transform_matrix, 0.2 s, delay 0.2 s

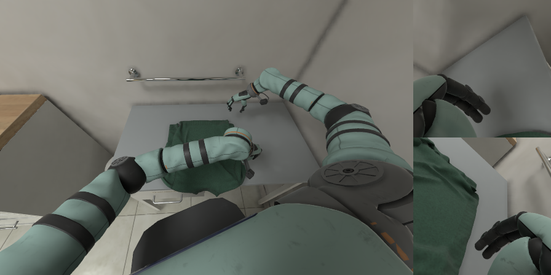R 516 -370 335, 0 0 -100, 58 82 0, 40, tips 13 13 104, 18 66 105, 3 65 105. L 251 -282 336, 0 0 -100, -18 98 0, 35, tips 13 -15 104, 18 -63 106, 3 -63 105. Base. Head -22 52. Camera 92 -31 824, 53 -23 -82, -37 -93 2
right matrix: -0.815 0.579 -0.002 0.516 0.579 0.815 0.000 -0.370 0.001 -0.001 -1.000 0.335; gripper: 0.040; thumb: 0.013 0.013 0.104; index: 0.018 0.066 0.105; middle: 0.003 0.065 0.105
left matrix: -0.983 -0.184 0.001 0.251 -0.184 0.983 -0.001 -0.282 -0.001 -0.002 -1.000 0.336; gripper: 0.035; thumb: 0.013 -0.015 0.104; index: 0.018 -0.063 0.106; middle: 0.003 -0.063 0.105
base: 0.000 0.000 0.000
head: -0.380 0.900

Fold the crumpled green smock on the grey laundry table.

right matrix: -0.815 0.580 -0.005 0.516 0.580 0.815 0.002 -0.371 0.005 -0.001 -1.000 0.291
left matrix: -0.983 -0.184 -0.002 0.252 -0.184 0.983 0.000 -0.281 0.002 0.000 -1.000 0.293; thumb: 0.013 -0.016 0.104; index: 0.018 -0.063 0.105; middle: 0.004 -0.063 0.105
head: -0.377 0.900
